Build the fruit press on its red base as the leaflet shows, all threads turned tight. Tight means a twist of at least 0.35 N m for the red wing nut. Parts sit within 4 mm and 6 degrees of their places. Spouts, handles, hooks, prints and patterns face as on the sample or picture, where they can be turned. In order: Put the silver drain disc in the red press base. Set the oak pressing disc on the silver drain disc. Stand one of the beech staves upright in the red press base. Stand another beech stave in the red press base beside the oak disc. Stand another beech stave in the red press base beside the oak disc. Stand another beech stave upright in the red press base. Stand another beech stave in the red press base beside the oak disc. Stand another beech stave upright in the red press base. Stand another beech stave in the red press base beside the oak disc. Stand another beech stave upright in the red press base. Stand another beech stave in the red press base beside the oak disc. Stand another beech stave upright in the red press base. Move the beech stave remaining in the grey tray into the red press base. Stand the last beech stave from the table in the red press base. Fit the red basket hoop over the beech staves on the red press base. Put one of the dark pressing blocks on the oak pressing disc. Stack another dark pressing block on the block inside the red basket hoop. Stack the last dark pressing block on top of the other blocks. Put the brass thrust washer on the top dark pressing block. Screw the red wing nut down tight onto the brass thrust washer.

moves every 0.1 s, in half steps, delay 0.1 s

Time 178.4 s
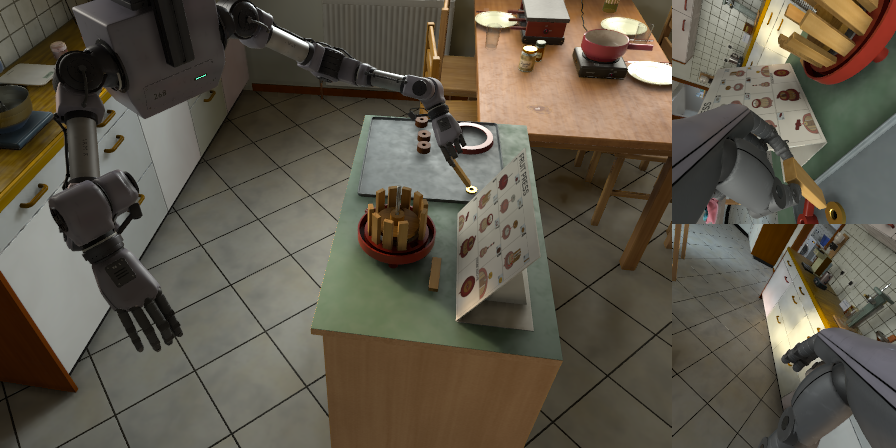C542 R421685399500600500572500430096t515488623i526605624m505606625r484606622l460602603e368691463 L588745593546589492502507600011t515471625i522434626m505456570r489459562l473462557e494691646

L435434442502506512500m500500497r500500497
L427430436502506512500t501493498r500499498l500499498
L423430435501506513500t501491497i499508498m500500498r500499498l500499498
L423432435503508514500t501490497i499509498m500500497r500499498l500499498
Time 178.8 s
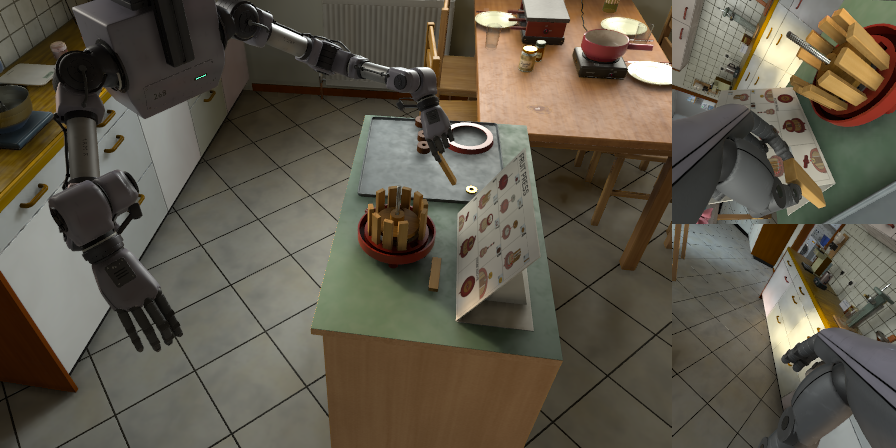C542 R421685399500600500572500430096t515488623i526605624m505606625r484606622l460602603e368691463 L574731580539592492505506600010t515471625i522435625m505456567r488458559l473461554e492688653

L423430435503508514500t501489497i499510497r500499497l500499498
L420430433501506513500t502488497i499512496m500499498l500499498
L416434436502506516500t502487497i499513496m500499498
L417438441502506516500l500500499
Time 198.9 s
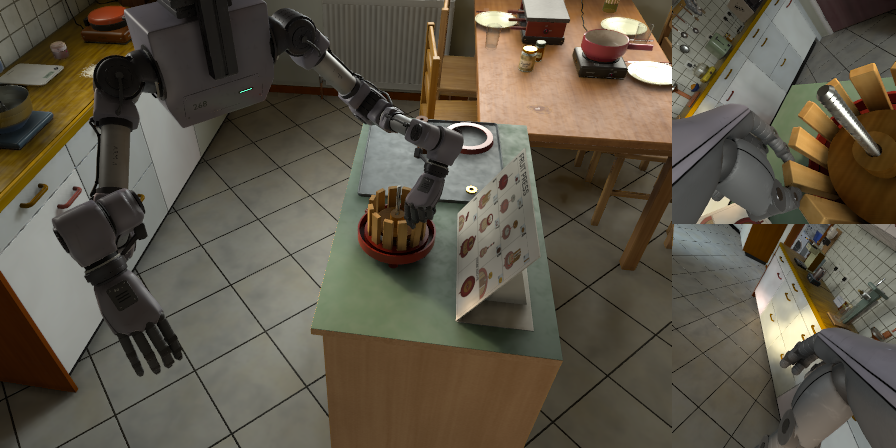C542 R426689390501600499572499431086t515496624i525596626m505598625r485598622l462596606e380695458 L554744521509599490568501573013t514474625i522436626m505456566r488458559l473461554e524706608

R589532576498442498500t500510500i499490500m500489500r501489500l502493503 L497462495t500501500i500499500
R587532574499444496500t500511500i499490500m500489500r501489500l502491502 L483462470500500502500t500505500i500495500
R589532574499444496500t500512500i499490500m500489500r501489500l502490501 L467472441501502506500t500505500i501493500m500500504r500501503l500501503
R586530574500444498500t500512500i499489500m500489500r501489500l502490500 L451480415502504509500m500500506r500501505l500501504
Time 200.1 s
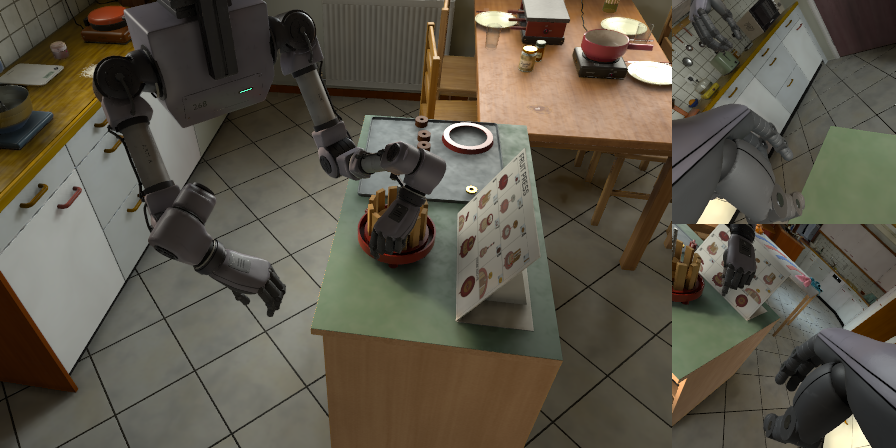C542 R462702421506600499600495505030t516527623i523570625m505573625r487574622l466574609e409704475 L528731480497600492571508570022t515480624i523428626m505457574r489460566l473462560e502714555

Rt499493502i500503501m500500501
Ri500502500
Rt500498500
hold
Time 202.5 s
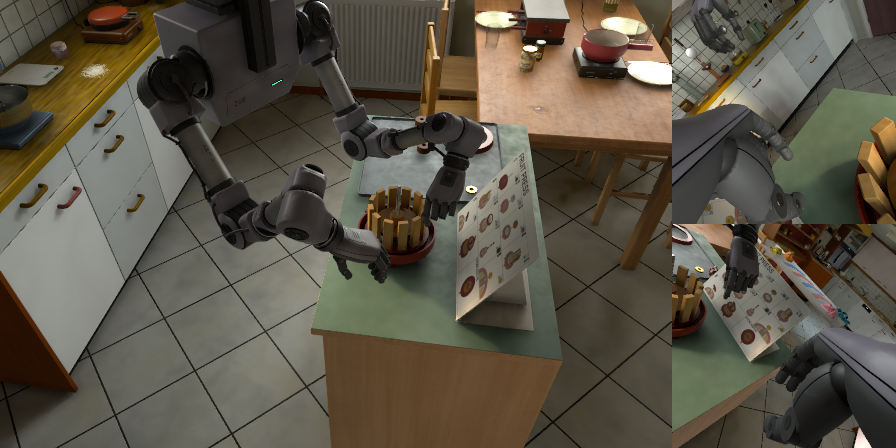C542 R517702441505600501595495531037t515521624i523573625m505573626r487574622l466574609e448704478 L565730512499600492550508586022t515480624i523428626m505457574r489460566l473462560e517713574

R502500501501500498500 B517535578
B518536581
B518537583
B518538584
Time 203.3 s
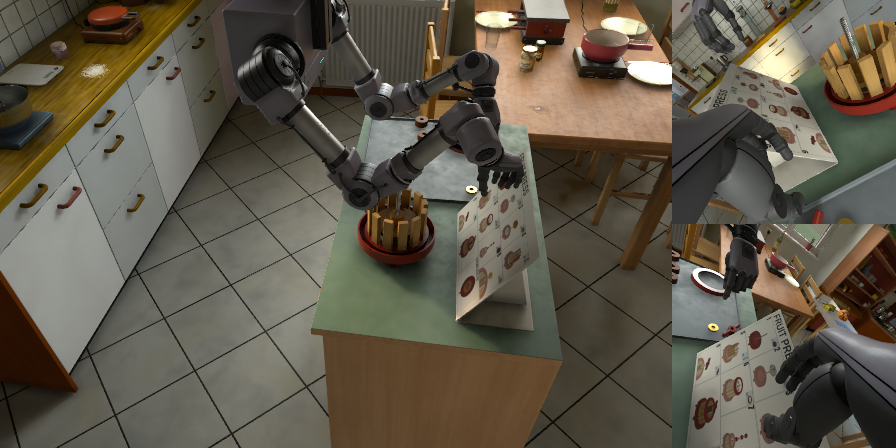C542 R596702511505600504570494572037t515521624i523573625m505573626r487574622l466574609e517704509 L605730596503600492504508600022t515480624i523428626m505457574r489460566l473462560e534713627

B518537582
B517536579
B516533574
B516531571
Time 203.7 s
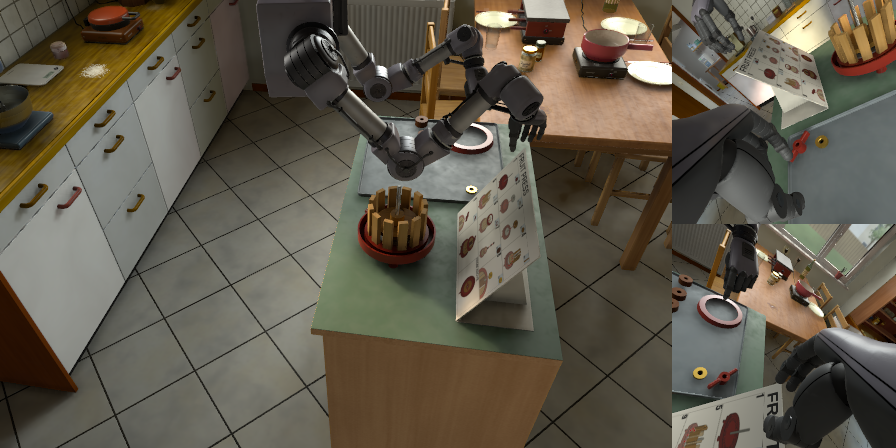C542 R621702556504600505551494586037t515521624i523573625m505573626r487574622l466574609e544704537 L609730642504600493480508598022t515480624i523428626m505457574r489460566l473462560e533713656

B515529566
B514527561
B512524553
B511521548
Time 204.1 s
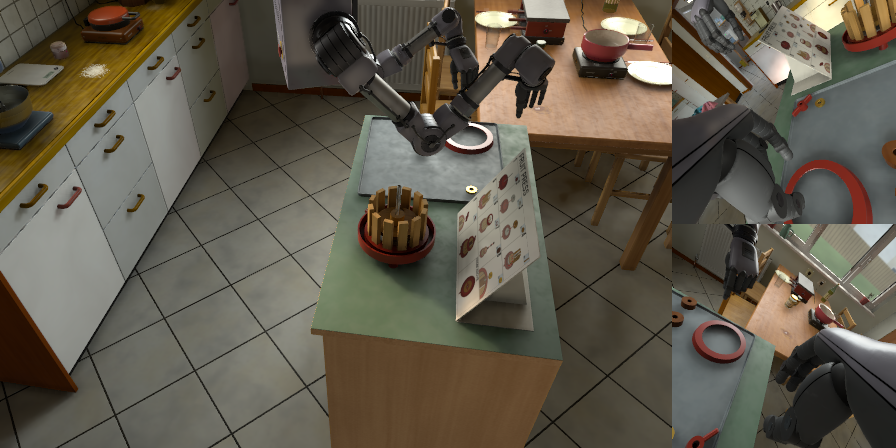C542 R632702596503600505533494594037t515521624i523573625m505573626r487574622l466574609e561704564 L604730678506600494462508592022t515480624i523428626m505457574r489460566l473462560e527713678

B509518541
B508514533
B506511526
B504508518
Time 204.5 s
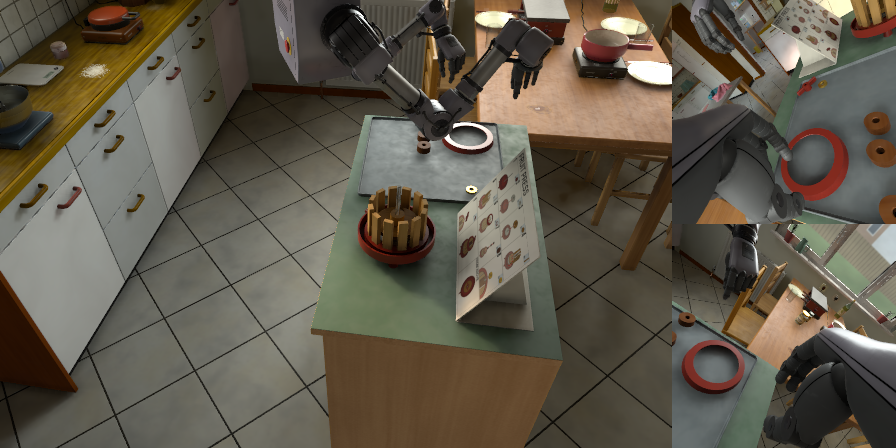C542 R635702621502600506522494597037t515521624i523573625m505573626r487574622l466574609e569704583 L598730699506600495452508587022t515480624i523428626m505457574r489460566l473462560e520713692

B502504509
hold
hold
hold
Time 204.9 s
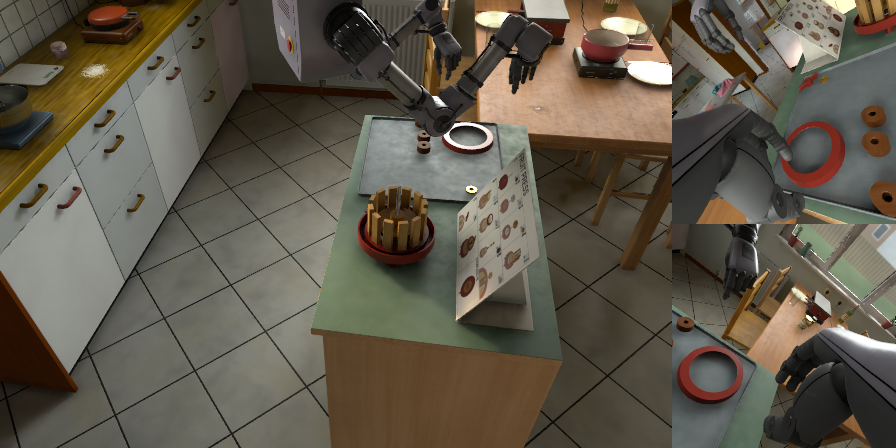C542 R635702626502600506520494598037t515521624i523573625m505573626r487574622l466574609e570704588 L597730703506600495450508586022t515480624i523428626m505456574r489460566l473462560e518713695

hold
R496522508500496500500 L508520492
R491550519500490500500 L519542483498500500500
R484578529500486500500 L528566472496502502500
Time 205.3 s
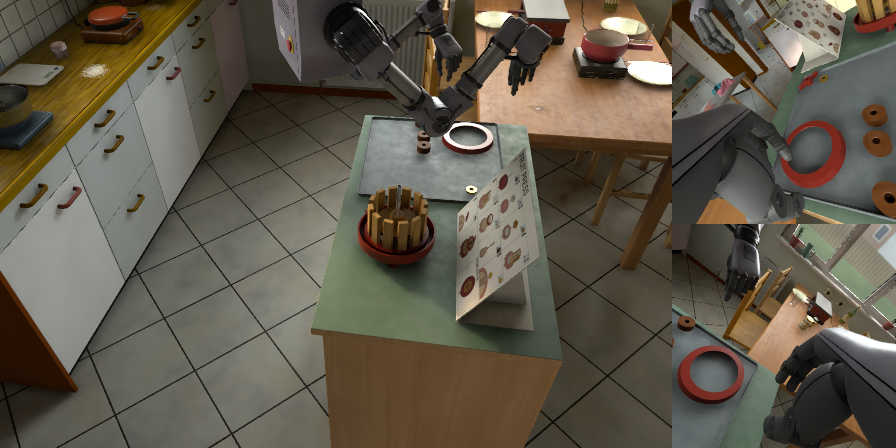C542 R635705628502600506518494598037t515521624i523573625m505573626r487574622l466574609e569704588 L598733702506600495450508586022t515480624i523428626m505457574r489460566l473462560e518713694

R482594537502482498500 L538580466
R480602539502480498500 L542588462498500500500
R480608539500480498500 L542592460498500500500
R480610539500480500500 L540592466498502500500
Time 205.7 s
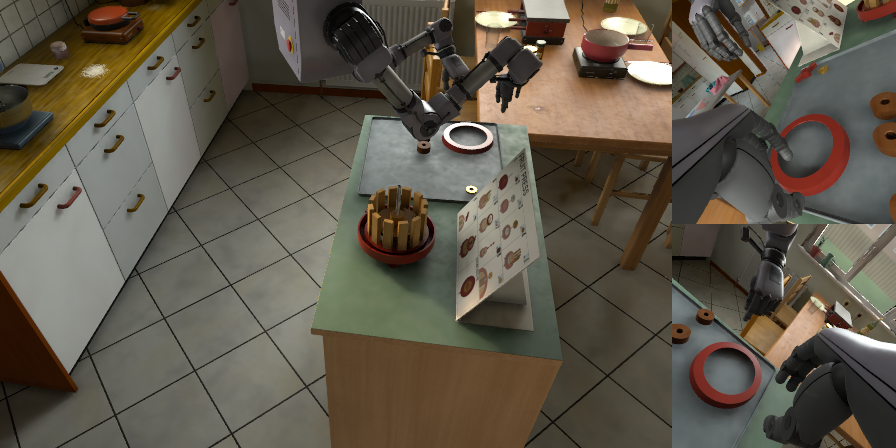C542 R631725635502600507505493600037t515521624i523573625m505573626r487574622l466574609e561709592 L606750694505600492451509586022t515480624i523428626m505457574r489460566l473462560e522712688

R482606537500480500500 L532586472498502500500
R482608539502480498500 L523572481498500500500
R482608539502480498500 L511552489
R482604537502480498500 L504526498
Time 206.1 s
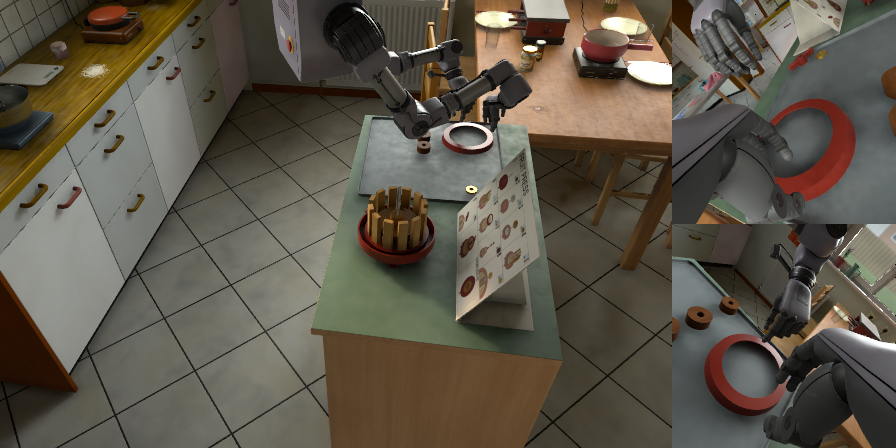C542 R627748644501600508490493599037t515521624i523573625m505573626r487574622l466574609e556711597 L612767689503599490451510587022t515480624i523428626m505457574r489460566l473462560e528709686

R486596533500482498500
R490576529500486498500
R493554520502490498500
R497530510
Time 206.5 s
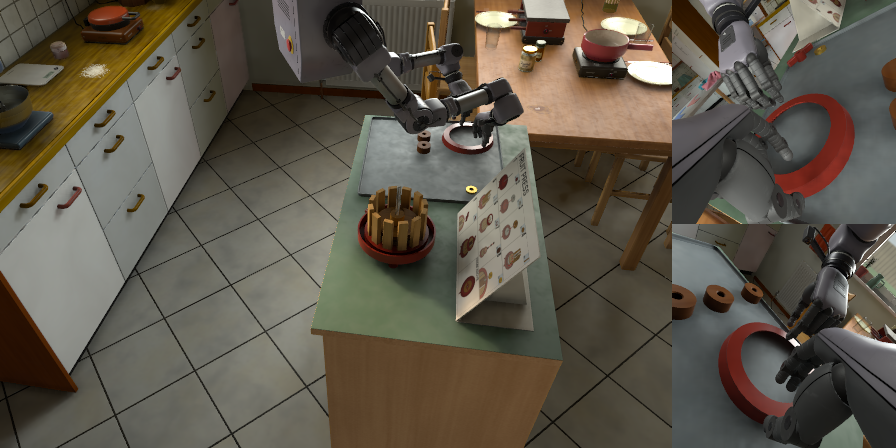C542 R624767650501600508478492597037t515521624i523573625m505573626r487574622l466574609e556710601 L612769689504599490451510587022t515480624i523428626m505457574r489460566l473462560e529708686

R500510502500498500500
hold
hold
R500518498t500501500i500499500m500498500r500498500l500499500 L502522498498500500500t500499501i500502500
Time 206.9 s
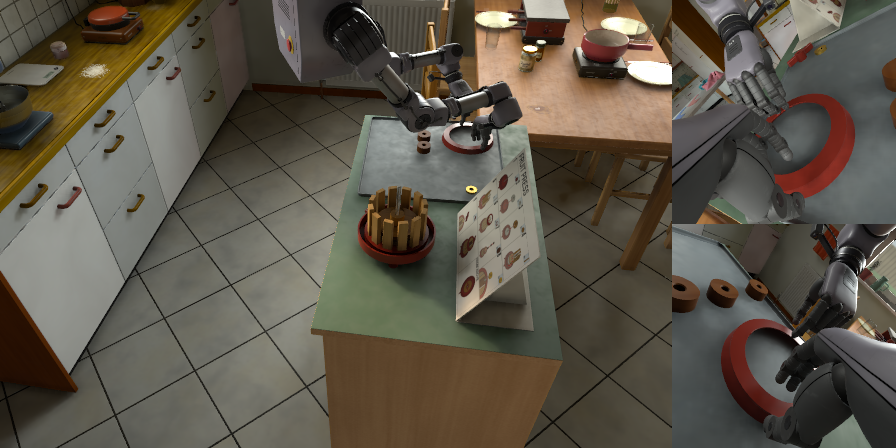C542 R624769651500600508476492597037t515521624i523573625m505573626r487574622l466574609e558709601 L612769689504599490451510587022t515480624i523428626m505457574r489460566l473462560e529708686

R502536498t500504500i500496500m500494500r500495500l501495500 L502540498t500496501i499505500
R502530498r500495500 L502532498i499505500
R500512500t500504500i500496500m500494499r500498500l501495500 L502512500t500494500i499506500
Rt500503500i500496500m500494499r500500499l501495500 Lt500494500i499506500
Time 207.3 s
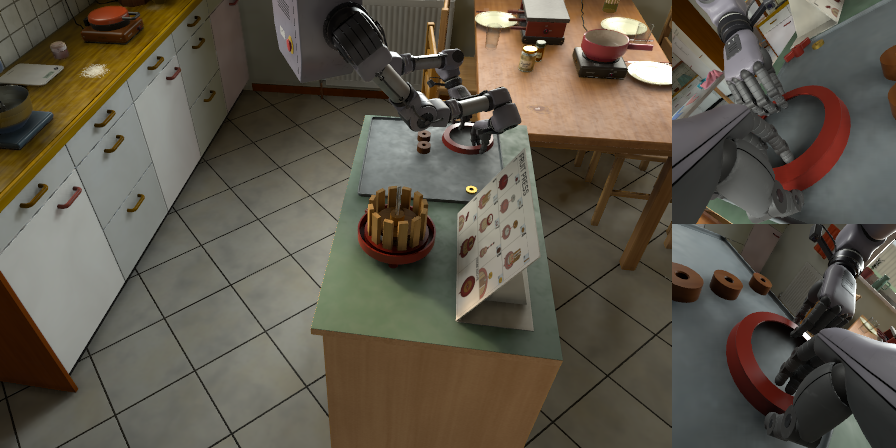C542 R624774651500600509476492597029t515525624i522569625m505568626r487571622l467570609e559708601 L612775689504599489451511587017t515476625i522433626m505457574r489460566l473462560e531707687

Rt500503500i500496500m500495500r500500499l501495500 L500502500t500494500i499506500
R502500498t500503500i500496500m500496500l501495500 Lt500494500i499506500
Rt500504500i500496500m500498500r500501500l501495500 Lt500494499i500501499
Rt500504500i500496500m500501500l501495500 Lt500493499i500501499
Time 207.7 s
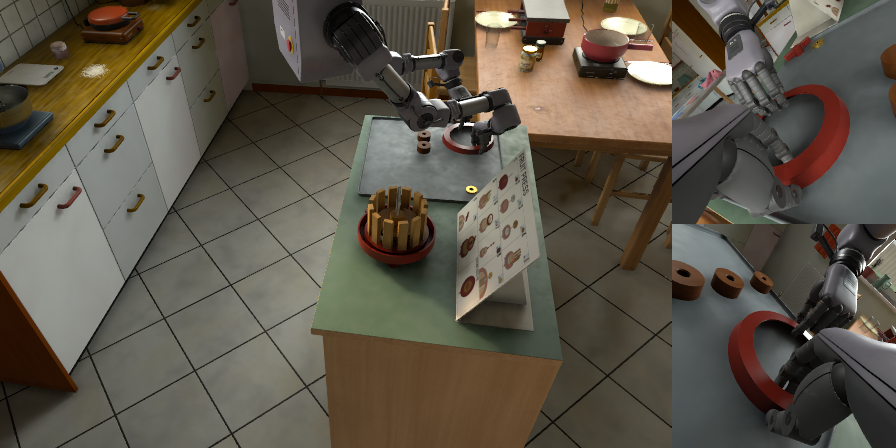C542 R624775651500600508476492597022t515527624i522565625m505563626r487572621l468564609e559708601 L612775689504599490451511587009t515471625i522438626m505457574r489460566l473462560e531706687

Rt500499500i500496500l501495500 Lt501498499i500504499
Ri500496500l501494500 Lt501491498i499513497m500500499r500500499l500500499
Rt500501500i500499500m500499500r500501500l501497500 Lt502484495i498520493m500500497r500500497l500500497
Rt501509498i500497499m500497499r500499500l500500499 Lt503477492i498524490
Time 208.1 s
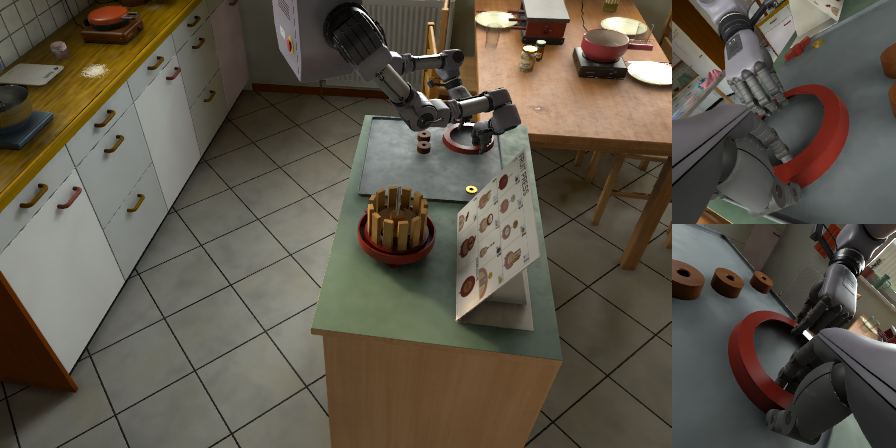C542 R624775651501600508476492597021t515527624i522561626m505564626r487573621l470557610e559708601 L612775689504599490451511587007t515470625i522439626m505456574r489460566l473462559e531706687

Rt502517495i499493497m500495498l500501500 Lm500500497r500500497
Rt502522493i499489496m500493497r500498500 Lm500500497r500500497l500500498
Rr500497500 Lm500500497l500500498
Rt502519494 Lm500500497r500500497l500500498
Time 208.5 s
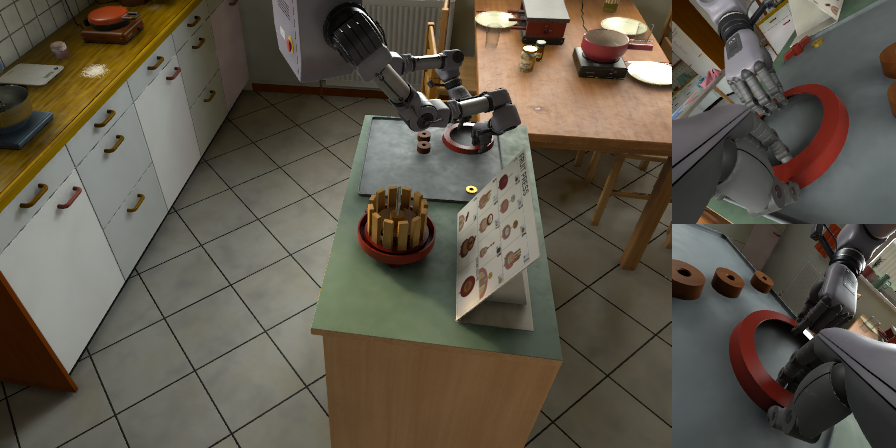C542 R624775651501600508476492597016t515531624i522561625m505563625r487573621l470558609e559708601 L612775689503599490451510587005t514468624i522440626m505456570r489460562l473462556e531706687

Rt502512497i499492498m500496499 Lm500500497r500499497l500500498
Rt502514496i499491497m500495498 L502498498498502500500
R502496502t502517495i499490497r500496499 Lm500500497r500499497l500499498
Rt502519493i499490496m500494497
hold
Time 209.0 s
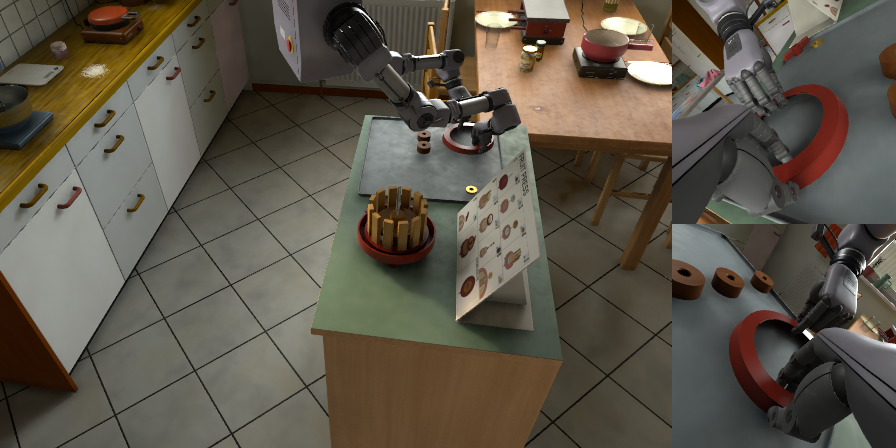C542 R624775651501600508476493597016t515531624i522561625m505562625r487572622l470558610e559708601 L612775689503599490452510587005t514468624i522440626m505456566r488459558l473462553e531706687

Lm500499498r500499499l500499498
Rm500495498
R500492502 L502492500
R500482502 L502482500
R500472502 L502470500
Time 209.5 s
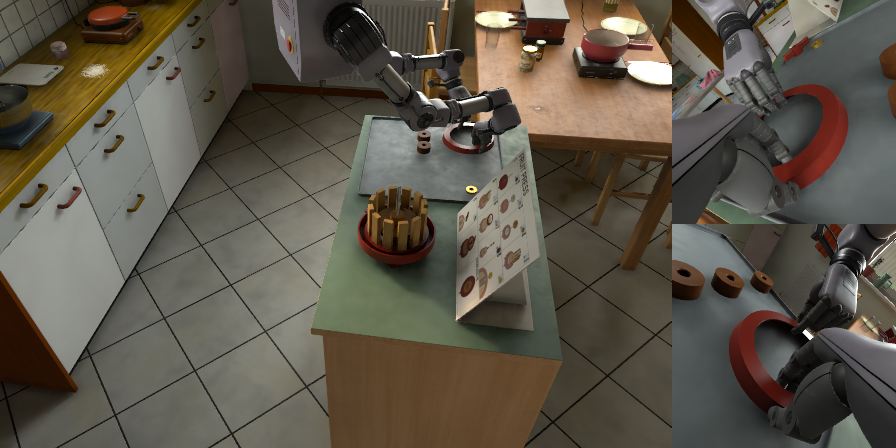C542 R624775651501600508476493597015t515531624i522560625m505562625r487572621l470558610e559708601 L612775688503599490452510587005t514468624i522441626m505455563r488458556l472461551e531706687

R502464502 L502464498
R502460502 L502462498
R500462502 L500462498
R500472502 L500470498
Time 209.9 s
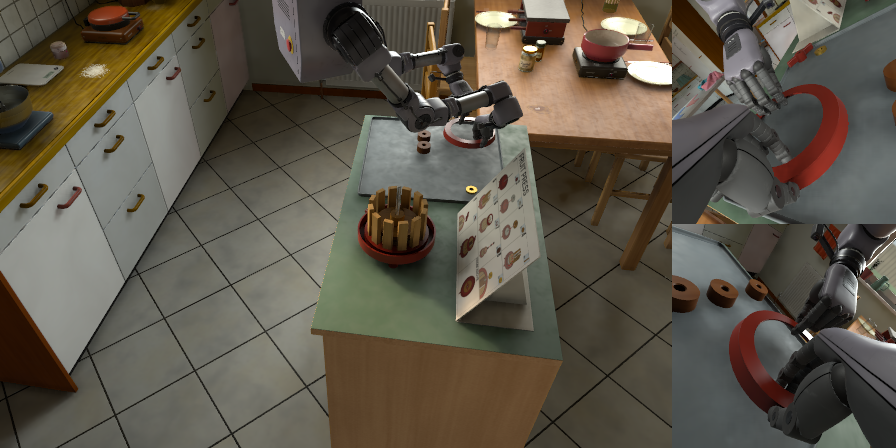C542 R624768651501600508476493597016t515531624i522560625m505562625r487572621l470558610e558709601 L612768689503599490452510587005t513469624i522441626m505455563r488458556l472461551e530707686

hold
R500494500
hold
hold
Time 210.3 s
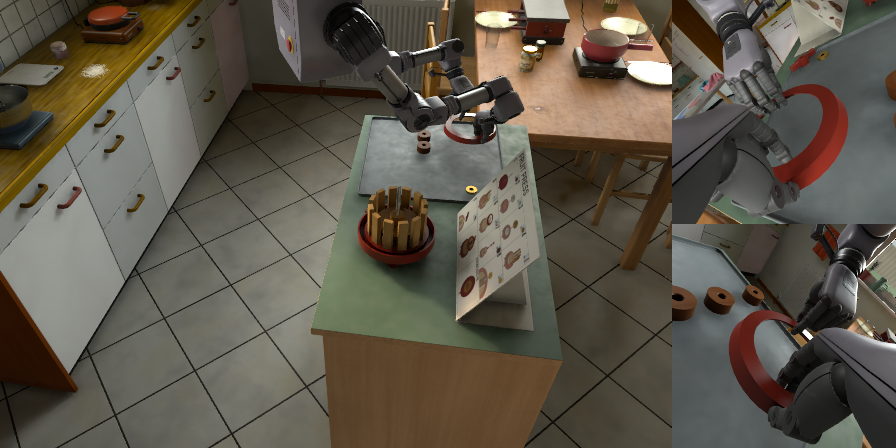C542 R624764651501600508476493597016t514531623i522560625m505562625r487572621l470558610e557709602 L612765688503599490452510587005t513469624i522441626m505455563r488458556l472461551e529708685

R507474512502502500500 L509472510
R513448521 L515448519t505478493r500499500l500499500
R520426531502502500500 L522426529500502498500
R518418533500504500500t503519494 L522418531498504500500
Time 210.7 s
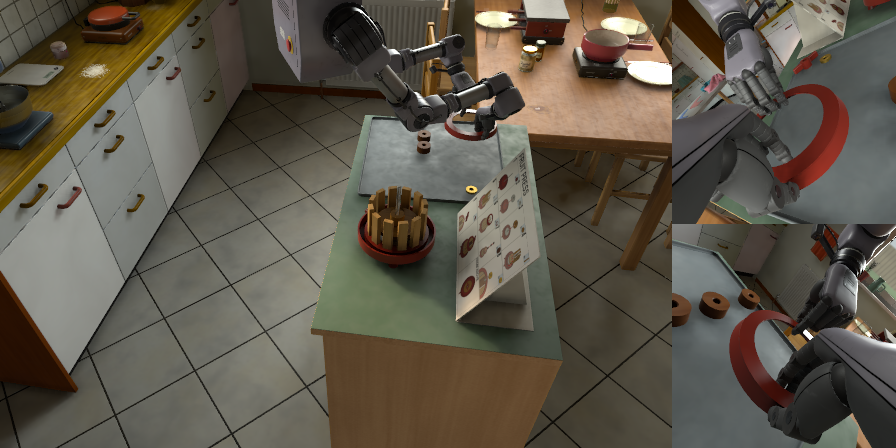C542 R625760652501600508477492597015t514531623i522560625m505562625r487572621l470558610e558708603 L614760690503599490452510587006t513469624i522441626m505455563r488458556l472460551e530707687

R518412535 L524412535498504500500
R520412537 L524414535
R520412535502504502500 L522414533498502500500
R520412533 L524412533498504500500
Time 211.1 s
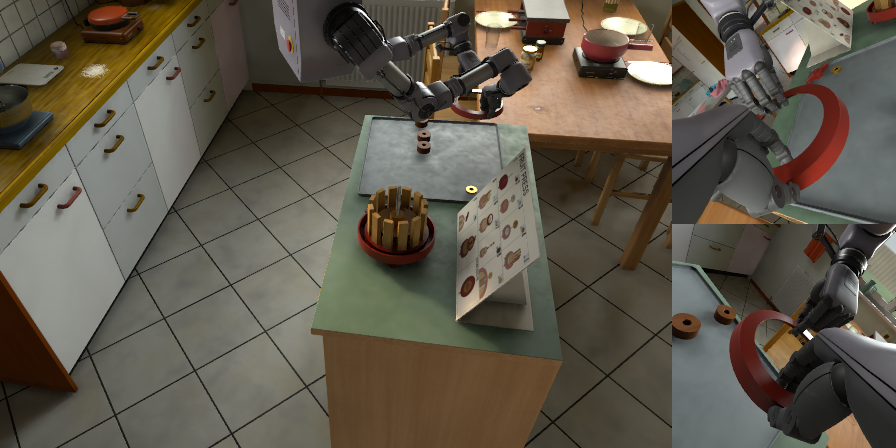C542 R629742659501600508478493597016t515531624i522560625m505562625r487572621l470558610e561703609 L618743697503599490454511588006t514469625i521441625m505455563r488457556l472460551e536701692

R520410535502504500500 L524412535
R520414533 L524416533500504500500
R516426529500502500500 L518428527t506477492i498521491
R513442523 L515440521
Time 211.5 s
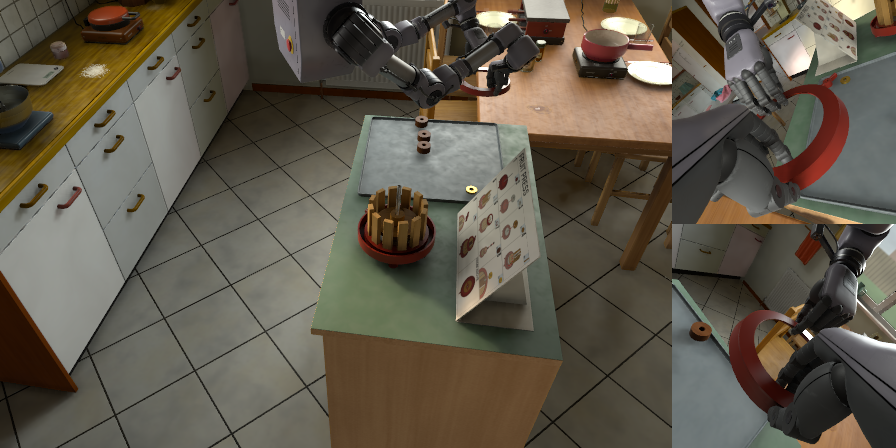C542 R633725666501600508481492598016t515531624i522560625m505562625r487572621l470558610e566695614 L623725704503599490456510589006t514469625i521441625m505455563r488457556l472460551e543692698

R507468512 L507468512
R502488504502502500500
R500498500 L500498498
hold
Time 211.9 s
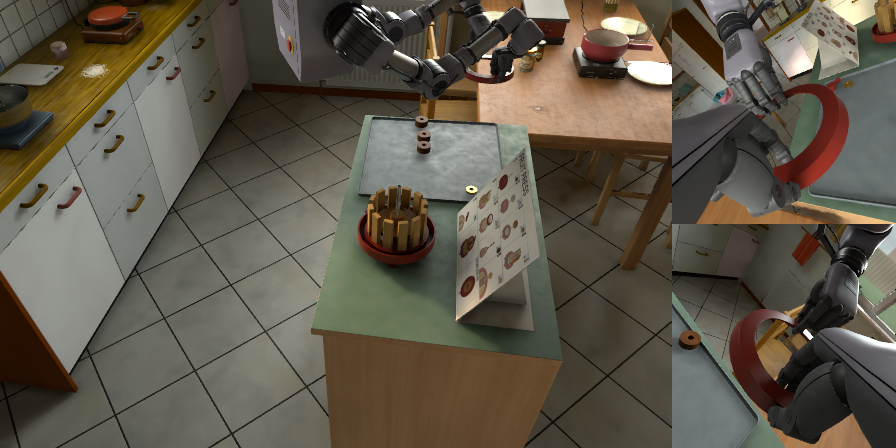C542 R634717669501600508481493598015t515531624i522560625m505562625r487572621l470558610e569690617 L625717707503599490456510589006t514469625i521441626m505455563r488457556l472460551e546687701

hold
B497499495
B492499486
B486498475
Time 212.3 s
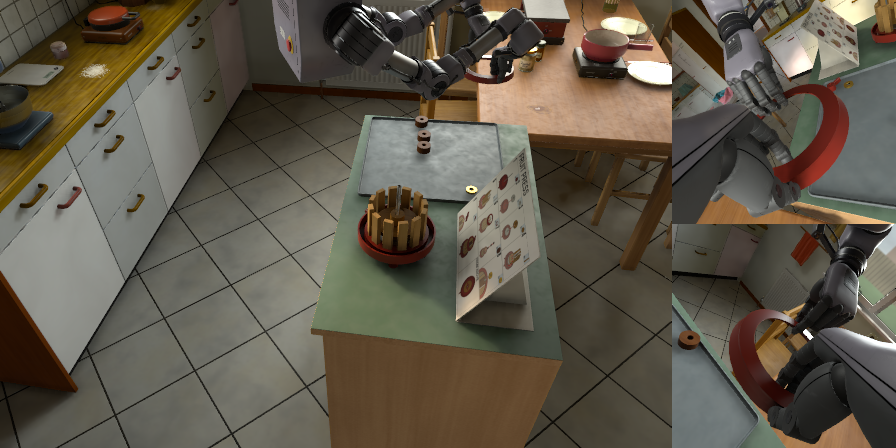C542 R634717668501600508482493598015t515531624i522560625m505562625r487572621l470558610e568691616 L625717707503600490457510590006t514469625i521441626m505455563r488457556l472460551e546687700

L500500498 B480498466
B475497457
B470497448
B465497439
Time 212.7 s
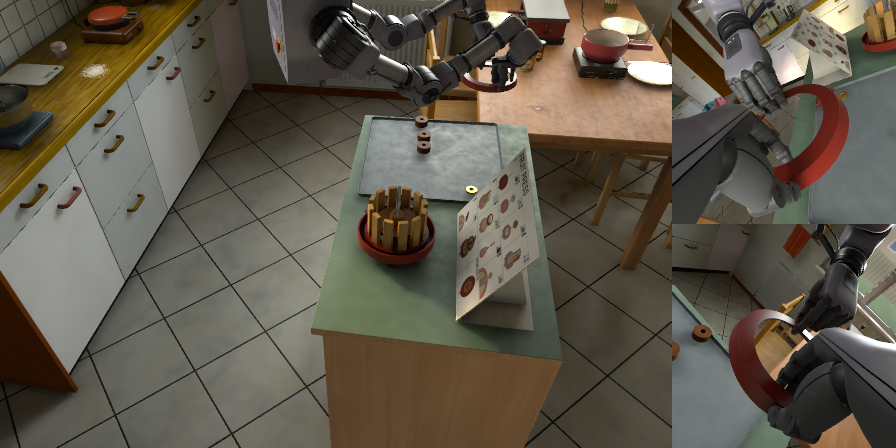C542 R631717651502600508491493599016t515531624i522560625m505562625r487572621l470558610e561691605 L625717690501599490465510593006t514469625i521441626m505455563r488457556l472460551e546687691

B461496433
L500498500 B458496427
B457496424
B455497421
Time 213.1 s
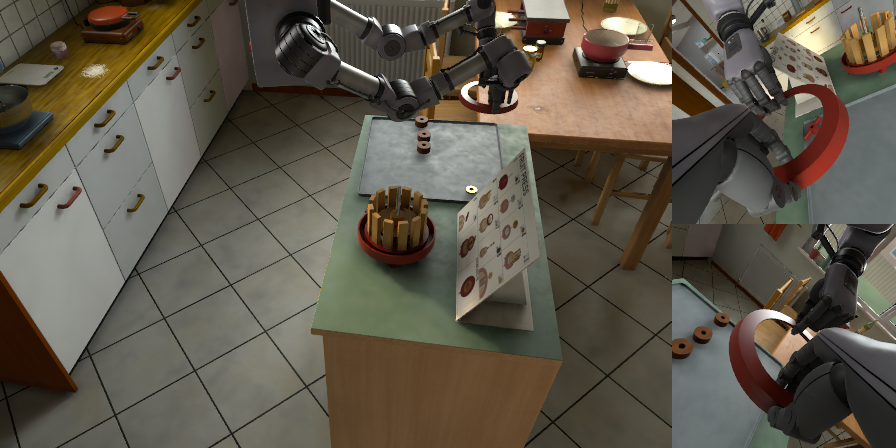C542 R619717616504600507511493599016t515531624i522560625m505562625r487572621l470558610e541691585 L621717655499599490484510598006t514469625i521441626m505455563r488457556l472460551e543687672

B454497420
B452497416
Rt504519494i499492497r500496499 B452496417
L500498500497500499500 B453496419
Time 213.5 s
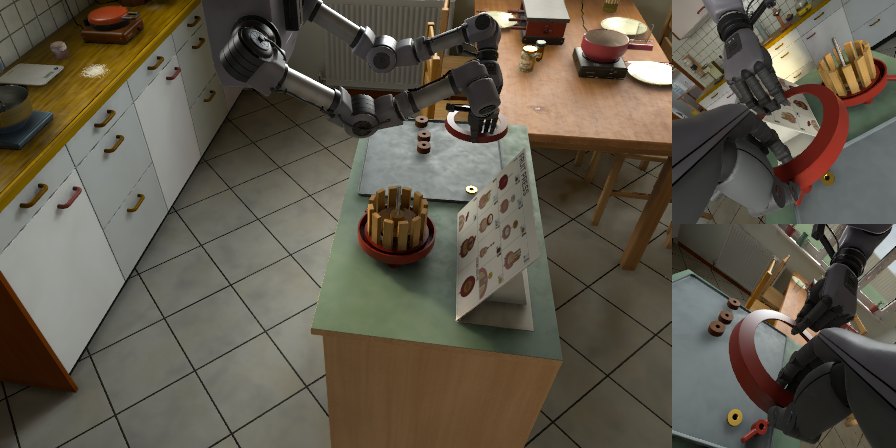C542 R596717578505600506534493594016t515531624i522560625m505562625r487572621l470558610e513691566 L607717616497599490508510599006t514469625i521441626m505455563r488457556l472460551e536687650

B455496422
B458497426
B461497432
B464497438
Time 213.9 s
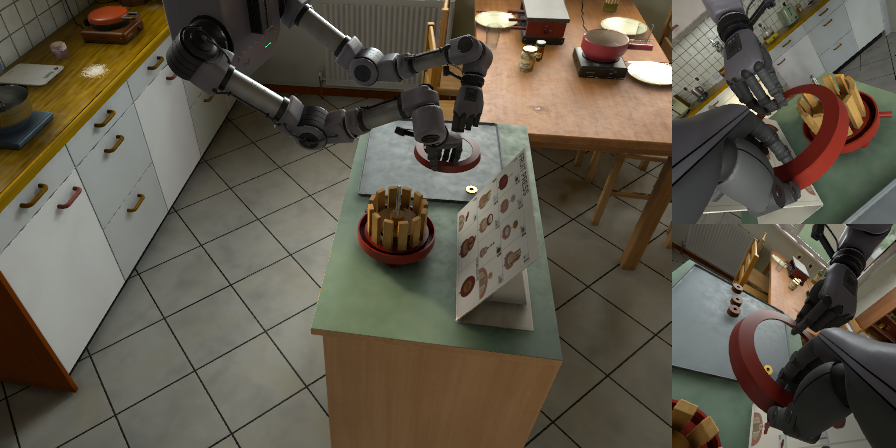C542 R564717547506600505554493584016t515531624i522560625m505562625r487572621l470558610e481691555 L584717581495599491530510595006t514469625i521441626m505455563r488457556l472460551e523687631

B469497445
B475497455
B479497463
B484498473
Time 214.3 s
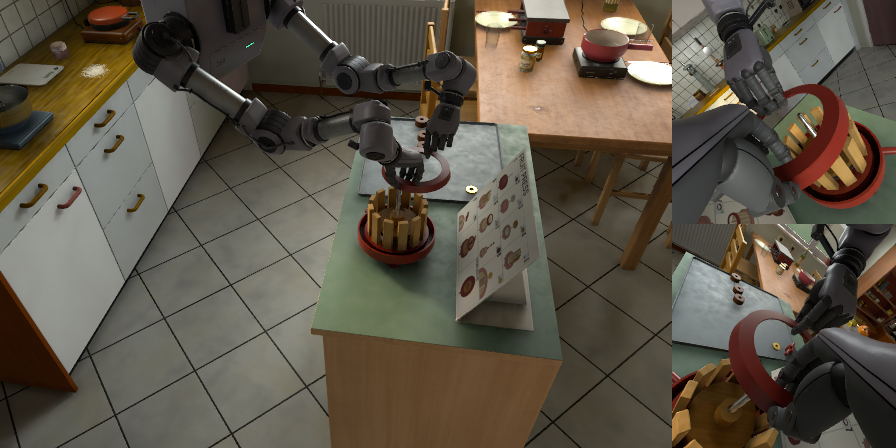C542 R539717530507600504567492574016t515531624i522560625m505562625r487572621l470558610e458691551 L564717560494599492545510589006t514469625i521441626m505455563r488457556l472460551e511687620

B490499483
L503496499
hold
hold
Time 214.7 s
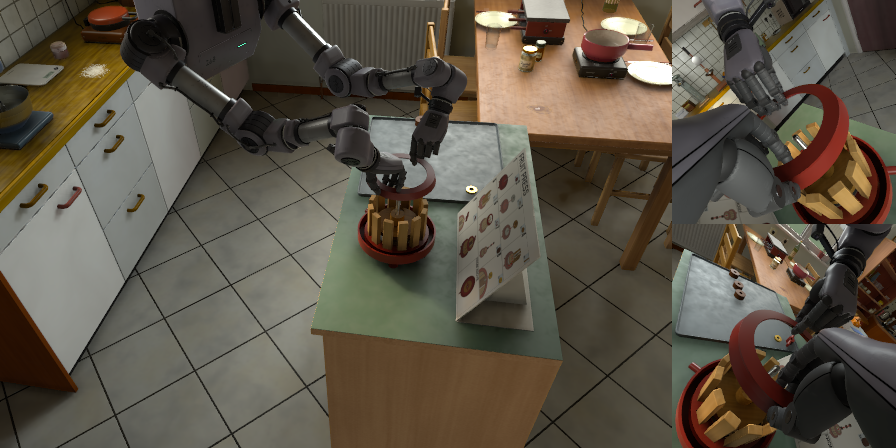C542 R529717525507600503571493570016t515531624i522560625m505562625r487572621l470558610e450691551 L556717554493599492550510586006t514469625i521441626m505455563r488457556l472460551e507687617

hold
hold
R497524498499500497500 L497520498499500497500
R493550496 L493544496
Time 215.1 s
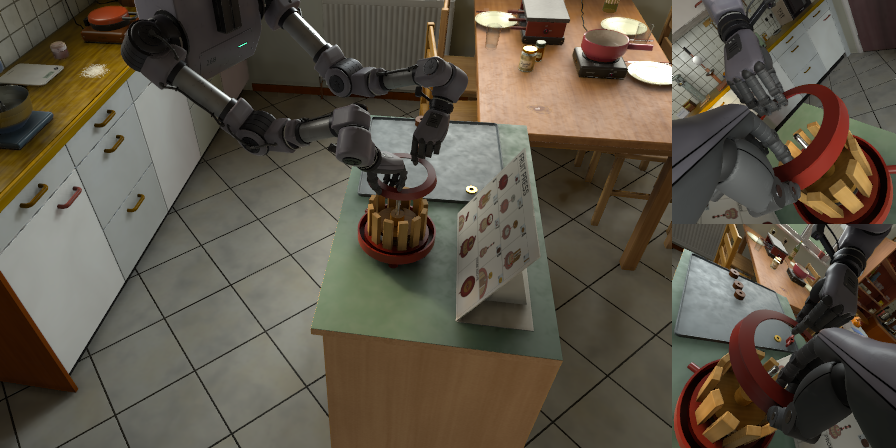C542 R530717525507600503571493570016t515531624i522560625m505562625r487572621l470558610e450691551 L556717554493599492550510586006t514469625i521441626m505455563r488457556l472460551e507687617

R490572494500500496500 L489568496499500497500
R496570495 L494572494
R498566496t502519494 L498566496
R500552500 L500552500
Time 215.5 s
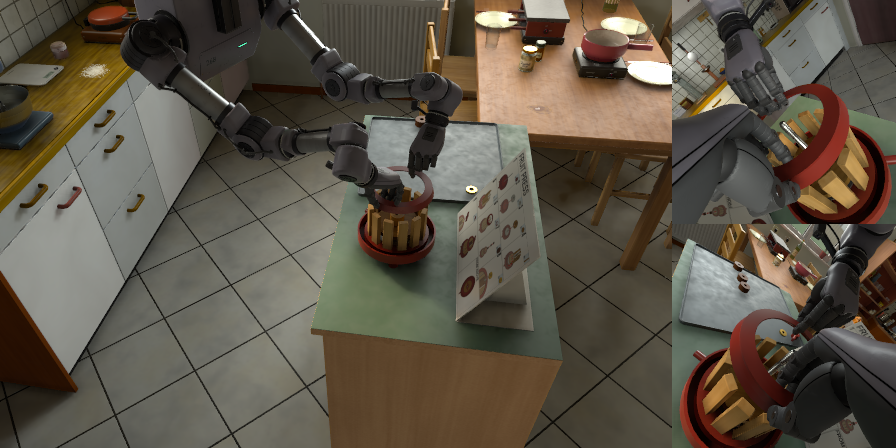C542 R528730524509600503571492570015t515531624i522560625m505562625r487572621l470558610e446695551 L555729553496600492550509586006t514469624i522441626m505455563r488457556l472460551e504691617

R503526499 L500526500498500499500
L500508500
hold
hold
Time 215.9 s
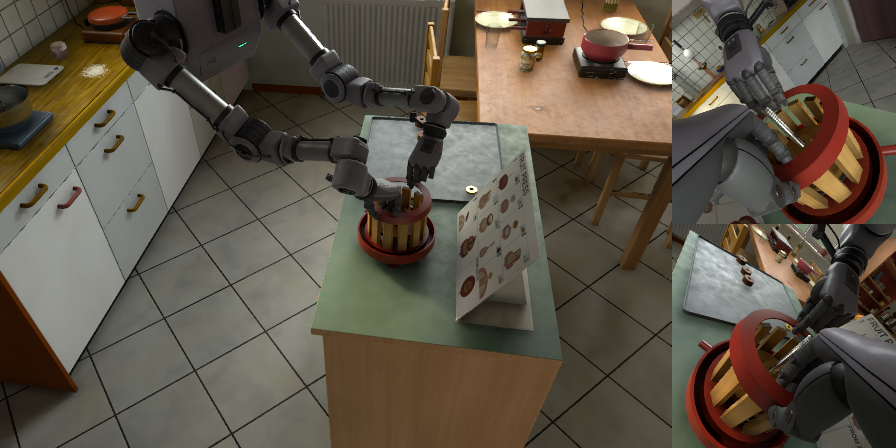C542 R528738524509600503571492570015t515531624i522561625m505562625r487572621l470558610e445696551 L555737554496600492550509586006t514469624i522441626m505455563r488457556l472460551e503692617

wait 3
L502498501
hold
hold
R500498500501502498500
hold
R501498498 L501498498498500503500
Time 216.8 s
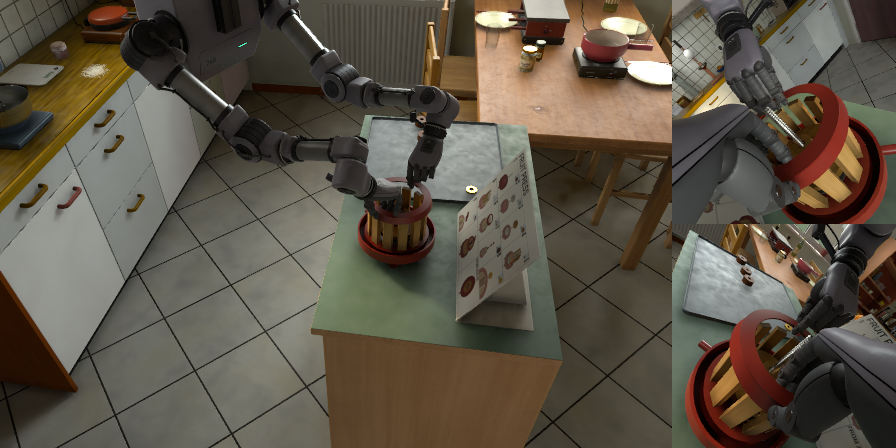C542 R528737524510600503571491570015t515531624i522561625m505562625r487572621l470558610e445696551 L555737554496600492550509586006t514469624i522441626m505455563r488457556l472460551e504692618

R502496497499500502500 L502500497
R502498497 L502504497498500503500
R501504498 L501506498
R501508498 L500508500
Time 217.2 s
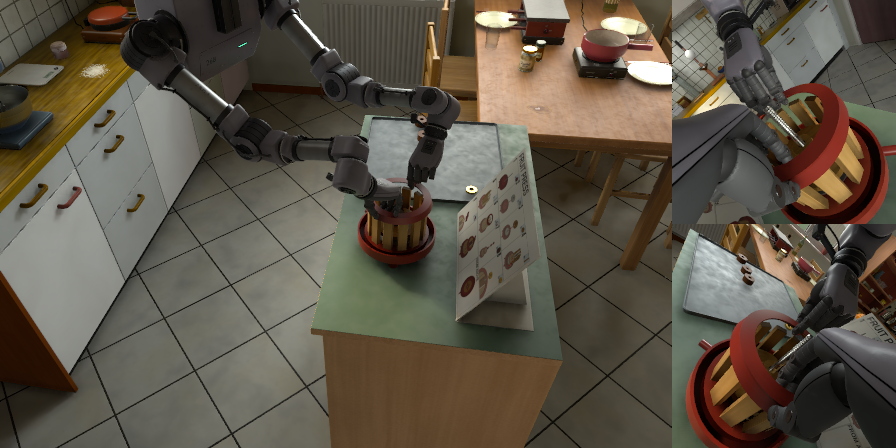C542 R528737524509600502571493570015t515531624i522561625m505562625r487572621l470558610e446696551 L555738553495600491550510586006t514469624i522441626m505455563r488457556l472460551e504691617

R501508498 L500508500
R501506498 L500508500
R501508498 L501508498
R503508499 L501508498
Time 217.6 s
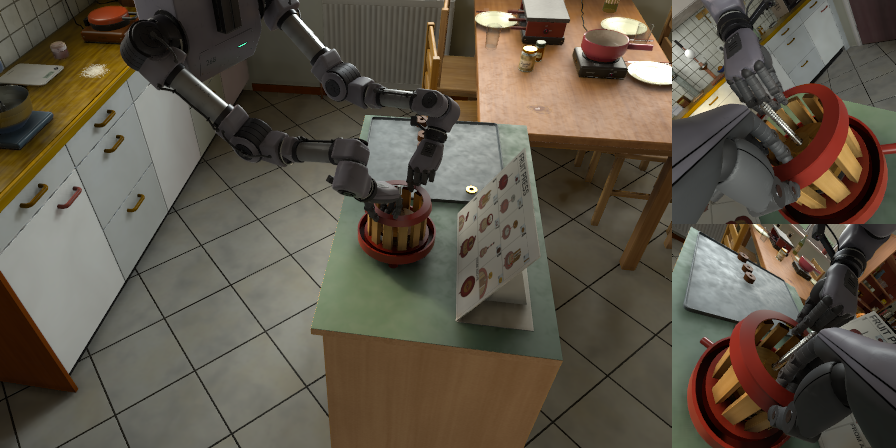C542 R528740524509600502571493570015t515532624i522561625m505562625r487572621l470558610e445696551 L555740553494599491550510586006t514469624i522441626m505455563r488457556l472460551e504691617

R502508501 L500506500
R500504500 L500504500
R500502500
hold
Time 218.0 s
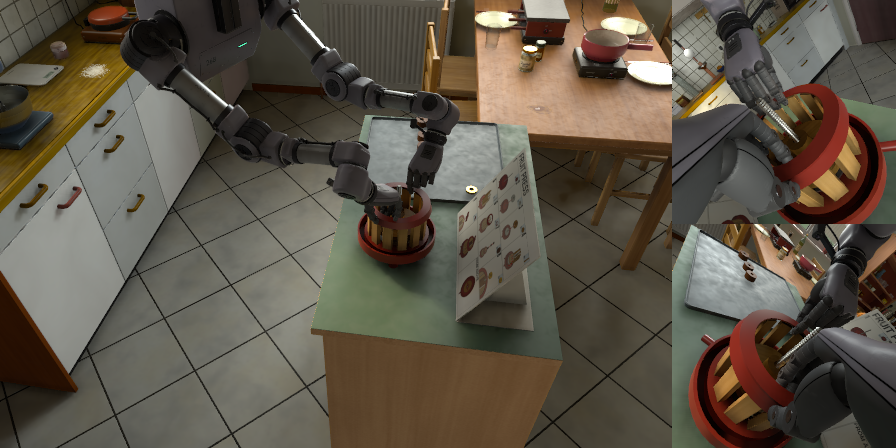C542 R528742524508600502571493570015t515531624i522561625m505562625r487572621l470558610e445696551 L555742553494599491550510586006t514469624i522441626m505455563r488457556l472460551e505691617

hold
hold
hold
R503498502500500500500t502513496i500494498m500496498r500497499 L499500497t504484495i499515494
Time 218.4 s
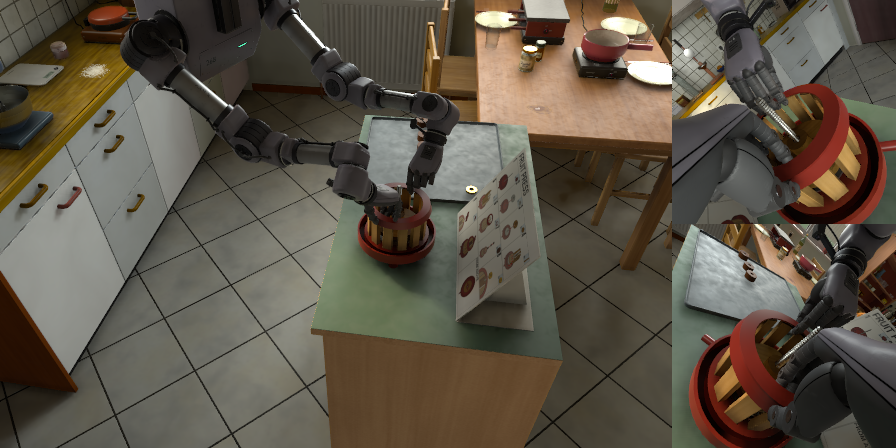C542 R528742524508600502571493570015t515531624i522561625m505562625r487572621l470558610e445696551 L555742553495599491550510586006t514469624i522441626m505455563r488457556l472460551e505691617

R505498503t500504499i500498499m500499499r500499500 L498500496t501495499i500505499
R507498504t500499500i500501500m500501500r500501500 L496500495t500501500i500499500
R506498506l500501500 L496498495
R504498505i500501500m500501500r500502500l500502500 L497498494i500498500
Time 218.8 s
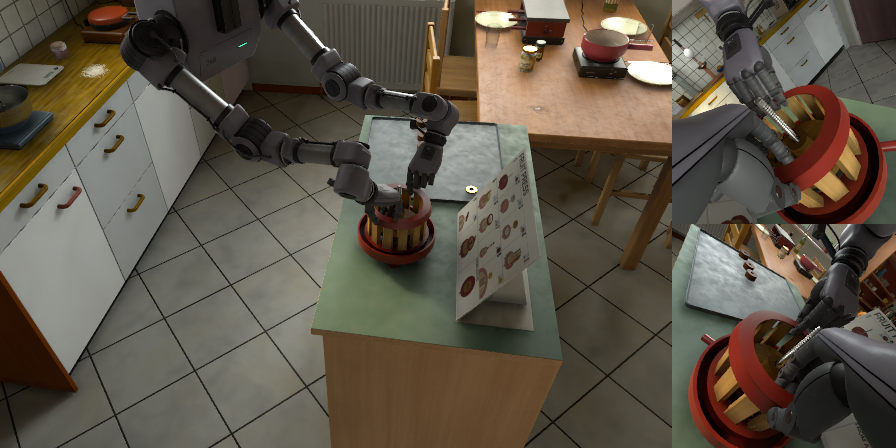C542 R529742524508600502571493570019t514529624i522561625m505563625r487572621l470558610e446696551 L555742553495599491550510586009t514472625i522440626m505455563r488457556l472460551e504691617

R502502504t501502499i500502500m500502500r500502500 L498500496t501498499
R500502500t501500499i500504500m500504500r500504500l499504500 L500502500t501500499i501496500
R498502499t501496499i501508500m500508500r499507500l499507500 L501504503t501502499i501493500m500501504r500501503l500501503
Rt501494500i501509501m500508500r499507500l498508500 Lt502506499i501490500m500500506r500502506l501502505
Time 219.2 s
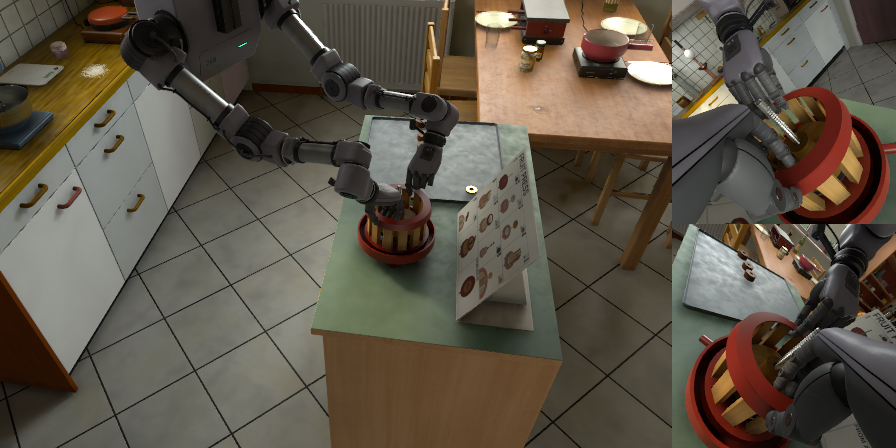C542 R529742525509600502571493570024t515526624i522563625m505565625r487575621l469560610e446696551 L554742552494599491550511586013t514475625i522438626m505455563r488457556l472460551e504691617

Rt500494500r500504500l498511500 Lt502508500m500500506r500503507l501502506
Rt500497500 Lt500504500m500500506r500502506l500502505
Rr500498500 Lt499500500m500501505r500501504l500501504
Rt500501501 Lt499498500m500501504
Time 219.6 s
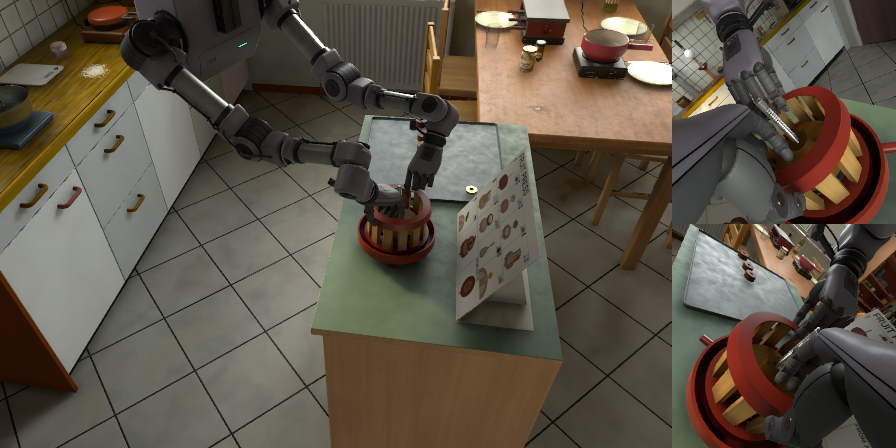C542 R529742524509600502571493570038t515520624i523572626m505573625r486581621l467572610e446696551 L555742552494599491550511586024t516481624i523429626m505456570r489460563l473462557e504691617

Rr500497500l500501500 Lr500500502
R498502499r500497500 Lr500500501
Rr500497500
Rr500497500
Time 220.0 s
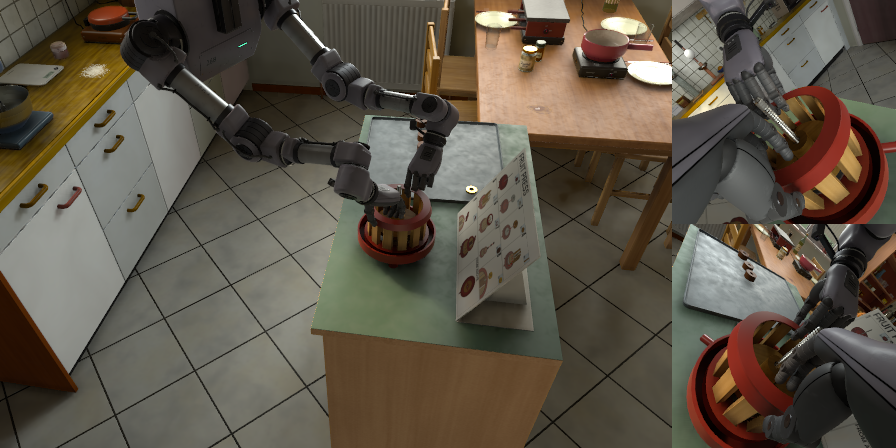C542 R529742524508600502571493570037t515521625i523572626m505573625r486578621l466573610e446696551 L555742552494599491550511586022t515479624i523428626m505457574r489460566l473463559e504691617

Rr500497500
Rr500497500
hold
Rt500497500i500503500m500502500r500501500l499503500 Lt500503500i500497500
R500502500t500494500i501506500m500506500r500505500l499506500 L500502500t500506500i500493500
R500492500t500491500i501509500m500509500r499509500l498508500 L500490500t500510500i501490500
R500468500t500490500i501509500m500509500r499509500l499506500 L500466500t500511500i501490500
